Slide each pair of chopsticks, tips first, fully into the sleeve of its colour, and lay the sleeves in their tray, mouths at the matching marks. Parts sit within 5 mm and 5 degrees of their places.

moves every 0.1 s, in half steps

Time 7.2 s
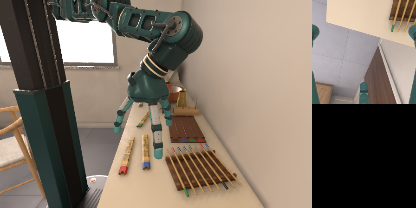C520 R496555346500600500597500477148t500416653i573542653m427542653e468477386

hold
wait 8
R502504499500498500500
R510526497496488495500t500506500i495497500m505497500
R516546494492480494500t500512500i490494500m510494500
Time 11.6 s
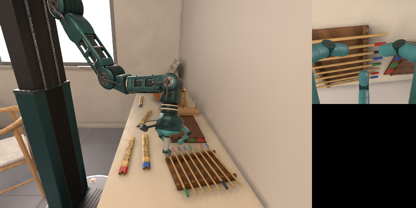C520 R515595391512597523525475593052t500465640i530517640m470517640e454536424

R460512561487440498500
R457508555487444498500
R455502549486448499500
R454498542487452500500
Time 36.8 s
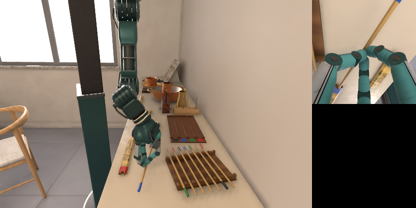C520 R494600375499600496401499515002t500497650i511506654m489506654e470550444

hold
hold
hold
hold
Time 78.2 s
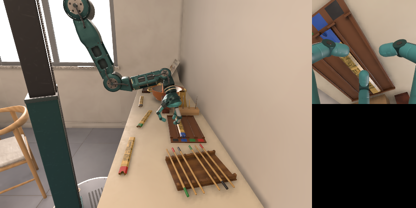C520 R519598448501600499450501587052t500466639i530517639m470517640e447548460

R414488418
R414494418
R414498418
R413504417
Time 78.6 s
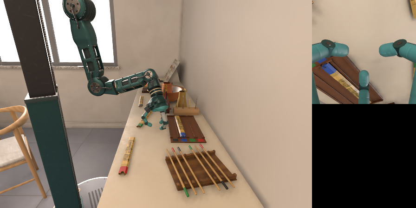C520 R501597431500600500451500587053t500465639i530517639m470517640e430552455

R413508417
R416512417
R417516418500502500500
R418518423
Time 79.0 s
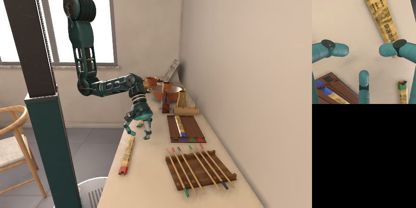C520 R483600414501600501451500587053t500465639i530517639m470517640e417553457

R426520429
R446526449498500501500
R468530469
R485522486
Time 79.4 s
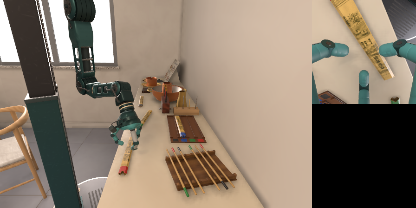C520 R473605405500600500451500587053t500465639i530517639m470517640e413552461

hold
hold
hold
R501518502
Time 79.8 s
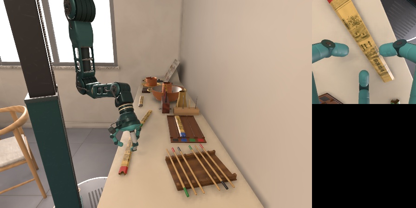C520 R473606404500600500451500587053t500465639i530517639m470517640e412552461

R501536502
R501538502
R500528500
R500524500
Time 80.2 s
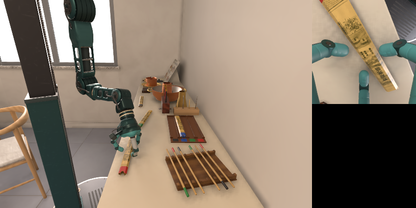C520 R473613405500600500451500587053t500465639i530517639m470517640e412552461

R500522500
hold
R500504500
hold
hold
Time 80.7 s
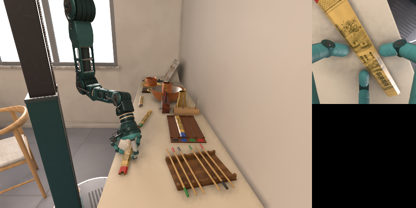C520 R473615405500600500451500587053t500465639i530517639m470517640e413552461

R500504500t500503497i497498497m502499496
R500508500t500509497i493496497m507496496
Rt500501500i499499500m501499500
Rt500501500i497498498m503498499
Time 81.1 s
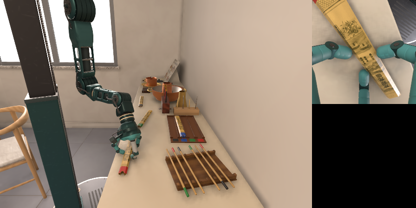C520 R473616405500600500451500587044t500470637i526515637m474515637e413552461

Rt500501498i497498497m503498498
Rt500503498i496498497m504498497
hold
Rt500504500i495497499m504498499
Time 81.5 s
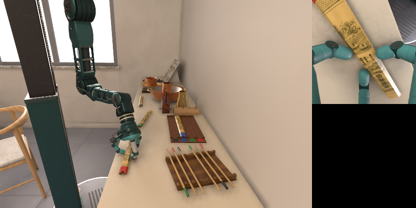C520 R473616405500600500451500587040t500472636i525515636m476514635e413552461

R501496502t500503499
R504478507500502500500
R512462516
R531460542500504500500
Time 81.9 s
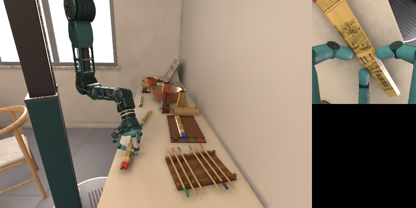C520 R475611407500600500452500588038t500473635i525514636m477513635e412552461

R550470570500506500500
R561480587501506502500
R567484593501506502500
R569490596500508500500
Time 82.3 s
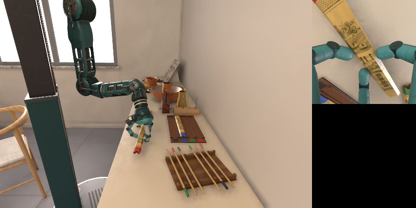C520 R487607425499600499456500590038t500473635i525514636m477513635e415553457

R571498598500508500500
R567504593503508500500
R559508584503506500500
R542514561502504499500
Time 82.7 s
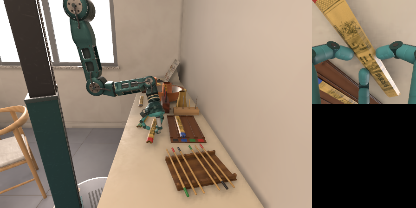C520 R501608443499600499461501592038t500473635i525514636m477513635e427552457

R526520536
R512514516
hold
R500500500
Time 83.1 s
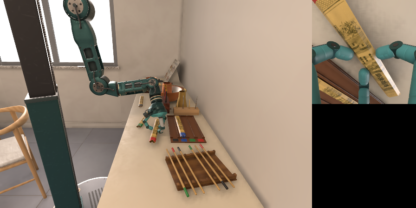C520 R503610447500600499462500592038t500473635i525514636m477513635e431552458

hold
R500502500
R499510498501502502500
R499518498503502500500
R499518498
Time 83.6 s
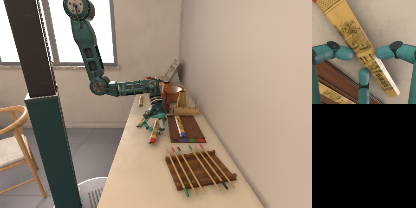C520 R503612447500600500462499593038t500473635i525514636m477513635e431552457

R500516500
R500514500
R500514500
hold
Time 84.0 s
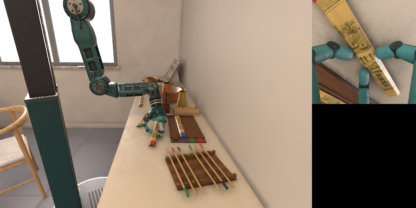C520 R503615446500600501462499593038t500473635i525514636m477513635e431552457

hold
R500500500
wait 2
Rt500499500i497498498m500500499
Rt500497501i501500500m497502501
Rt500495502i503502501m495503502
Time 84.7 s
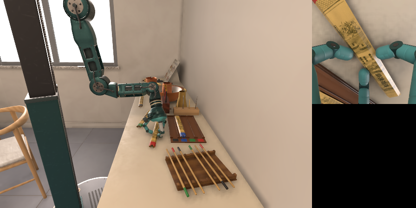C520 R503616446500600501462499593039t500472635i525515636m476514635e431552457

Rt500495502i503502501m495503502
Rm497502501
hold
R500498500
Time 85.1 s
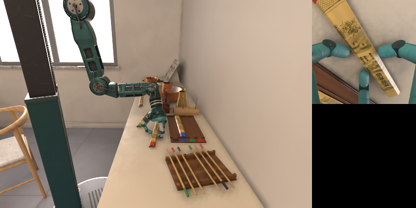C520 R503616446500600501462499593048t500467637i528516637m472516637e431552457

R500496500
R500494500
R500492500
R500484500
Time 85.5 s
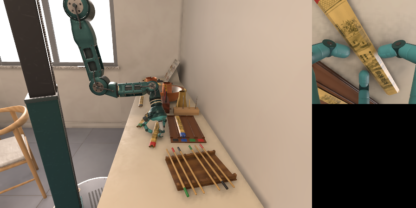C520 R503614446500600501462499593048t500467637i528516637m472516637e431552457

R500478500
R500474500
R500474500
R500478500
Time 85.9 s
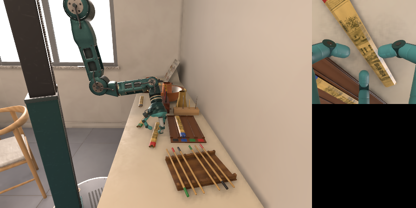C520 R503609446500600501462499593048t500467637i528516637m472516637e430552457

R500486500
hold
hold
hold
R503484485500510500500
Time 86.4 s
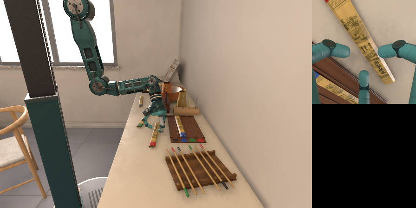C520 R503608446500600501462499593048t500467637i528516637m472516637e430552457

R504468468500524500500
R510462441502542499500
R512466419502558499500
R514468406502566499500
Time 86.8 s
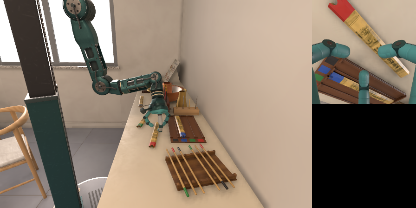C520 R504601435501600502489498599048t500467637i528516637m472516637e436551455

R513470405500568500500
R512474403499568498500
R513478405499568498500
R513484405499568498500
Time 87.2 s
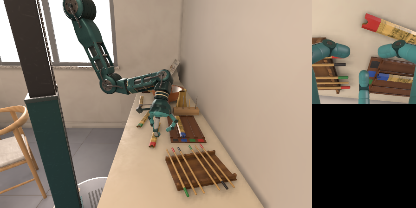C520 R507596415503600501538498592048t500467637i528516637m472516637e449547448

R513488405499568498500
R513492407497568500500
R513492410497564500500
R510494426499552498500
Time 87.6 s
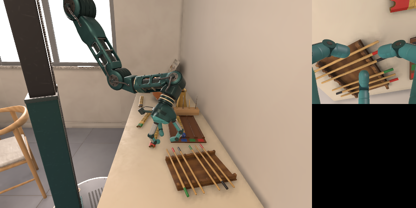C520 R509594395504600499577498564048t500467637i528516637m472516637e461538436

R507496447500538500500
R503498473500520500500
hold
hold
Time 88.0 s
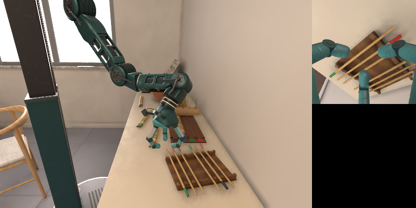C520 R510593388504600498587498549048t500467637i528516637m472516637e466533430

hold
R501500502500500500500
hold
Rt500494505i505503505m495503505
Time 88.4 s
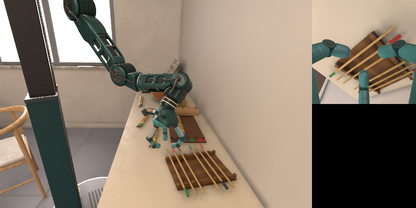C520 R510593388504600498587498549048t500467637i528516637m472516637e466533430

R500500500t500479513i519511514m481511514
Rt500462515i530517515m470517515
Rt500460509i534519509m466519509
Rt500473502
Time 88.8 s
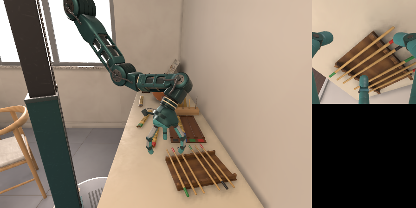C520 R510593388504600498587498549119t500430654i558533654m442534654e466533430

Rt500486499i515509499m485509499
Rt500494499
hold
hold
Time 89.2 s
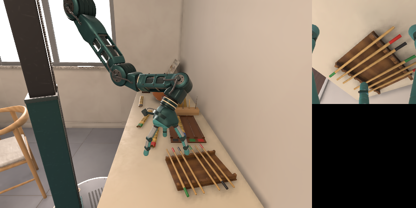C520 R511593388504600498587498549148t500415653i573542653m427542653e466533430

B501500499
B508500492
B522500479
B538499463
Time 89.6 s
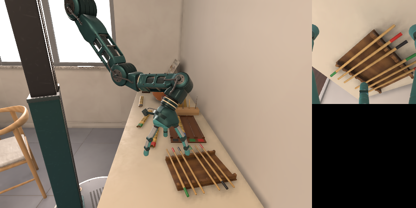C520 R511593387504600498588497547148t500415653i573542653m427542653e469533430

R507502502 B550498451
B557497445
B559497445
B554497449
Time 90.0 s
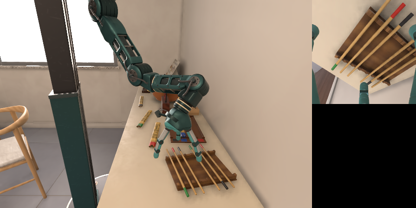C520 R523593381503600497594498533148t500415653i573542653m427542653e486533430

B544498458
B531499471
B515499486
R496498501
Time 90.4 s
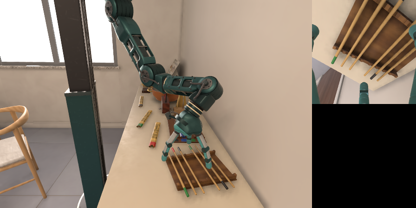C520 R529593376503600497597498524148t500415653i573542653m427542653e496533428

hold
hold
hold
hold
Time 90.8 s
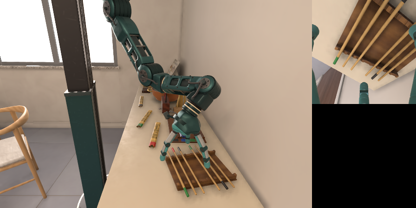C520 R527593376503600497597497524148t500415653i573542653m427542653e496533428

R504504502t500502500i498499500m502499500 B500500500
R500504503t500508500i494496500m507496500
R495502504501502502500t500512500i490494500m510494500
R497502503t500510499i490494499m509495499
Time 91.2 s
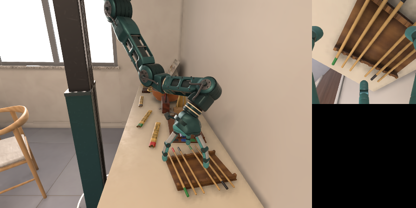C520 R528594376503600497597498524136t500424653i566538653m434538653e496533428

R498504501t500508499i491495499m509495499
R500506503t500505500i490494500m509495500
R500506503501500502500t500505500i489494500m510494500
R500504503t500506500i489494500m511494500
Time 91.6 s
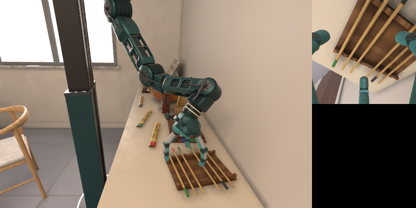C520 R528595377502600498597499523111t500433653i553531652m446531653e496533428

R500502503t500508500i489494500m510494500
R498504504500502500500t500508500i489494500m510494500
R498504504501502502500t500508500i489494500m510494500
R498504504t500509500i490494500m510494500
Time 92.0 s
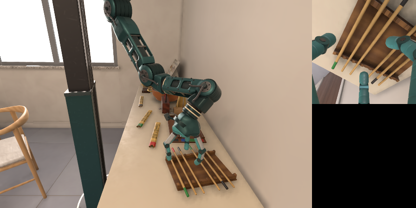C520 R527596378501600499597499522085t500443653i540523652m458524652e496533428

R500504503t500509500i490494500m510494500
R498506501t500509500i490494500m510494500
R498504501501502502500t500512500i490494500m511494500
R498504501t500512500i490494500m511494500
